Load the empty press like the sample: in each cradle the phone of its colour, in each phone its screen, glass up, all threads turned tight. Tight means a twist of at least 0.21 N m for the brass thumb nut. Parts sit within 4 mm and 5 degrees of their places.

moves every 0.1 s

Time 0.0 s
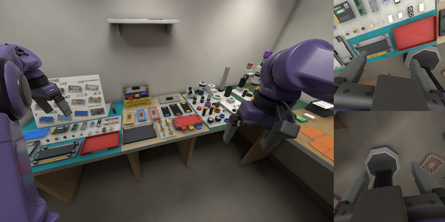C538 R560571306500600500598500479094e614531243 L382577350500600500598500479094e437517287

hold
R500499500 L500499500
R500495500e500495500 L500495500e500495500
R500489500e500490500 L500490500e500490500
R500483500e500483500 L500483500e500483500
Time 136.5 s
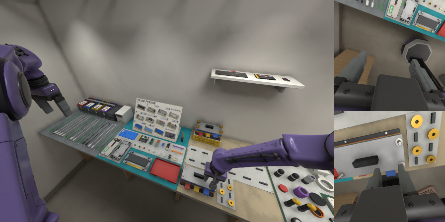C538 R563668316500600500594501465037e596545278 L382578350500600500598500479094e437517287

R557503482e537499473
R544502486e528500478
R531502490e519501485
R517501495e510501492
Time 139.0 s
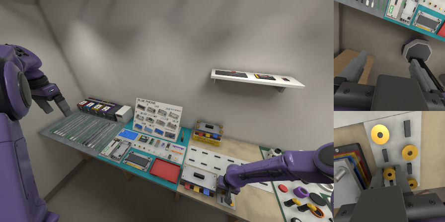C538 R581691310500600500594499466027e602560281 L382578350500600500598500479094e437517287

hold
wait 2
R500493500
R500485500
R500469501
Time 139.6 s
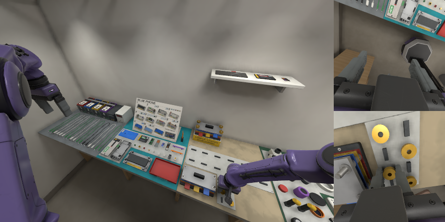C538 R581689310500600500594500466027e602558280 L382578350500600500598500479094e437517287

R500455500
R499443500500497500500e514463470
R499440499500491500500e518465464
R497449500500477500500e520477467
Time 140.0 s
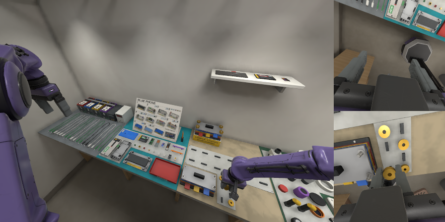C538 R581673310501600500595500469027e606547272 L382578350500600500598500479094e437517287

R495464500500461500500e520491474
R493480501499446500500e519504483
R492491501499436500500e518513489
R492497501500431500500e516517493
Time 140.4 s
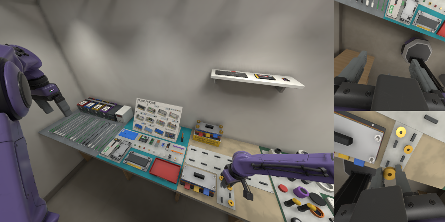C538 R579664310500600500598500520027e612546265 L382578350500600500598500479094e437517287

R492499501500428500500e516518494
R492500500500428500500e514518495
R492500501500428500500e513519496
R491500501500428500500
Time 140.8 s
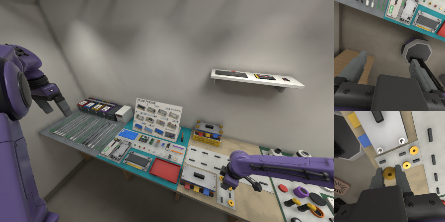C538 R576664311500600500545500589027e617552264 L382578350500600500598500479094e437517287

R491500501501427500500
R491500501501427500500e508515498
R491500500501427500500e507514498
R491499500500428500500e506514499
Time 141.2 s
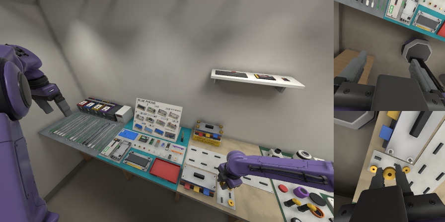C538 R573664311500600501466499594027e620557263 L382578350500600500598500479094e437517287

R492499501500427500500e506515499
R492500501500427500500
R492500501500427500500
R491500501500428501500e503512501
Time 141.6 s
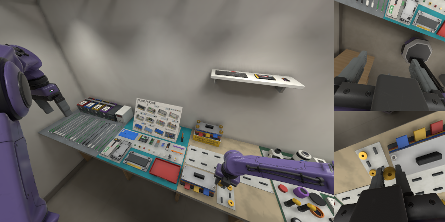C538 R570664311500600500408500539027e621561263 L382578350500600500598500479094e437517287

R491500500500428501500e502511501
R492500500500431501500e502512501
R493500500501437500500e501509501
R494500500501450500500e501508501
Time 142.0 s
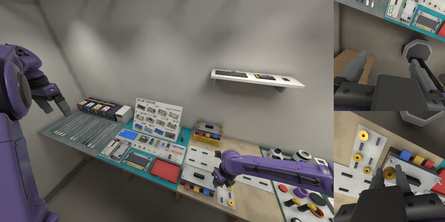C538 R568664311499600500406499466027e622565264 L382577350500600500598500479094e437517287

R496499501500465500500e501506501
R497499500500480500500
R499500500
hold
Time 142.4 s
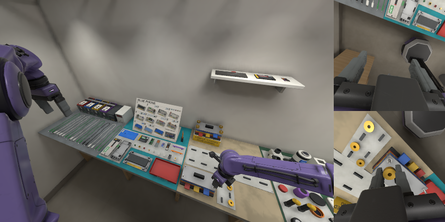C538 R567664311499600500417499444027e622567264 L382578350500600500598500479094e437517287

R500500500500499500500
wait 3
R500504499
R500510499
R500519499
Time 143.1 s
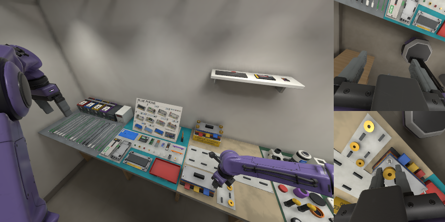C538 R567664311499600500417499444027e622567264 L382578350500600500598500479094e437517287

R500524499
R500524499
R500521499
R500517500
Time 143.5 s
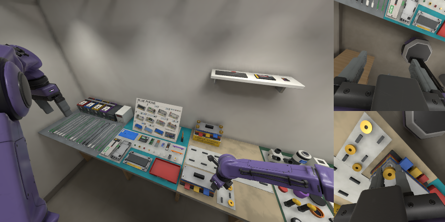C538 R567672311499600499417499444027e621570267 L382578350500600500598500479094e437517287

R500514500
hold
R500504500
R500501500
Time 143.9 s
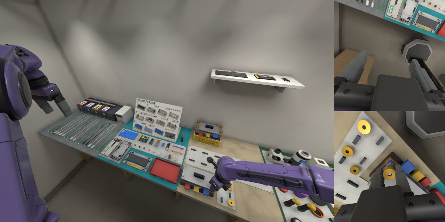C538 R567676311499600500417499444027e620572268 L382578350500600500598500479094e437517287

hold
hold
R500501500500524500500e500500500
R500501500500548500500
R499501500500568500500e498495502
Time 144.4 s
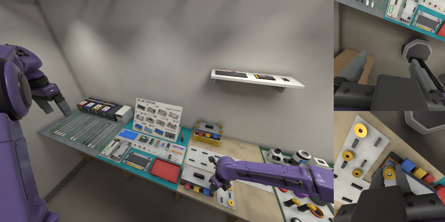C538 R567676311499600500412499453027e620572268 L382578350500600500598500479094e437517287

R499501500500575500500
R499501500500578500500
R499501500500578500500e493492506
R499501500500579500500
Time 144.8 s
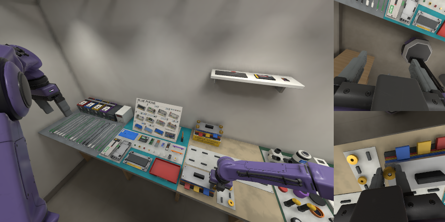C538 R567676311499600500410499543027e618569270 L382578350500600500598500479094e437517287

R499501500500579500500e495493504
R499501500500579500500
R499501500500579500500
R499501500500578500500e491490507
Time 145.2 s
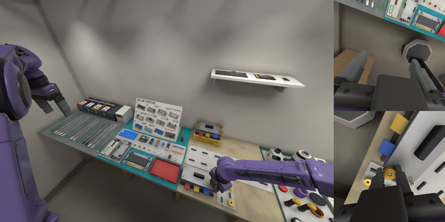C538 R567676311500600501475499597027e616565271 L382577350500600500598500479094e437517287

R499501500500578500500
R500501500500578500500e493491505
R500501500500579500500
R500501500500579500500e489489507
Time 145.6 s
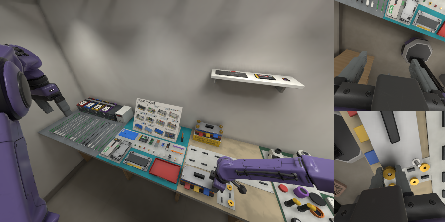C538 R567676311501600501548499588027e613562273 L382577350500600500598500479094e437517287

R500501500500579500500
R500501500500578500500e486488508
R500501500500578500500
R500501500500578500500e484487508
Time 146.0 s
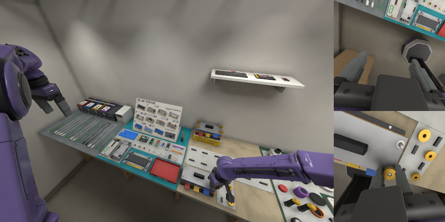C538 R567676311501600500600499508027e609558276 L382578350500600500598500479094e437517287

R500501500500578500500e483486508
R500501500500578500500
R500501500500578500500e478485509
R500501500500578500500e476484509
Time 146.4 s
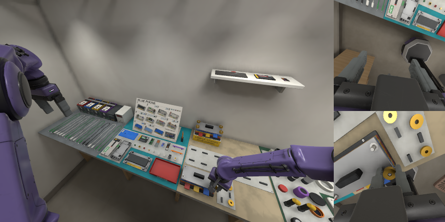C538 R567676311500600499570499429027e602553278 L382578350500600500598500479094e437517287

R500501500500578500500e473484509
R499501499500578500500
R499501499500578500500e448478514
R499501499499578500500e435477514
